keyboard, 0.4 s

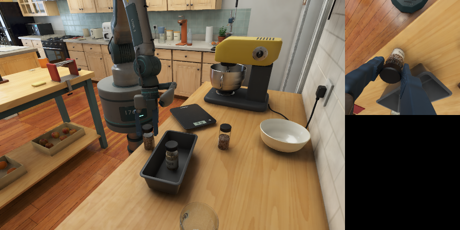R -85 415 596, 3 96 -26, 99 1 15, 44. Camera 491, -1 50 87, 100 3 0

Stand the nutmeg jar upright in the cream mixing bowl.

> a1 s1 x13
